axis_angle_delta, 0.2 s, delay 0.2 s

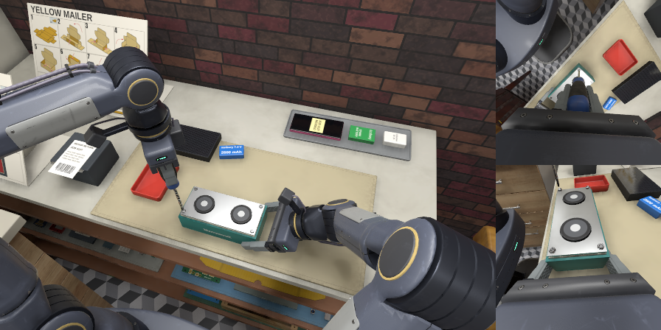R 410 -35 826, -4 82 -58, 100 5 0, 90. L 367 121 1027, 0 0 -100, 74 67 0, 29. Base. Camera 69 -184 1542, 56 25 -79, 37 -93 -4

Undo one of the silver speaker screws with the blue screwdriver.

right position: 0.0 0.0 -0.2; rotation: -0.99 0.05 -0.14 0.3; gripper: 8.0
left position: -0.1 0.2 0.0; rotation: 0.00 0.00 -1.00 48.2; gripper: 0.0
base: 0.0 0.0 0.0
